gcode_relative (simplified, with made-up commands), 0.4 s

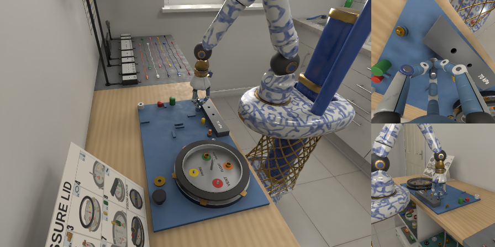R 394 -93 67, 1 0 -100, -19 98 0, 5, tips 0 -10 147, 10 5 146, -10 6 147. Base. Camera 675 701 639, -20 -74 -64, -97 25 3

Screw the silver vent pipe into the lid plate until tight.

G91 G1 X1.4 Y6.1 Z34.5 A0.0 B-0.1 C2.0 S0.0
